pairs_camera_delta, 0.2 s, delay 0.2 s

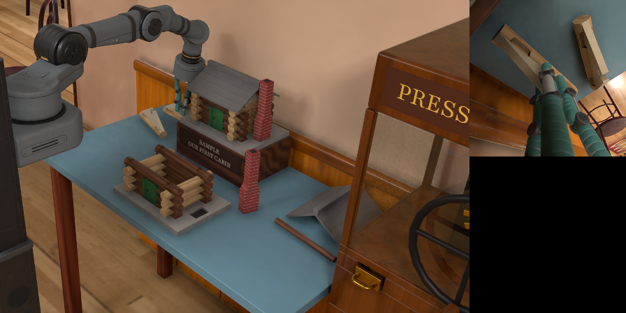R -184 -165 2094, -19 78 59, -66 34 -67, 18. Base. Camera 997, 7 -86 -50

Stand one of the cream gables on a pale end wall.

position x=-44 y=-35 z=-81 rotation rx=+0.1 ry=-6.8 rz=-4.3 grip=-9 | base forward=+0 left=+0 turn_left=+0.0
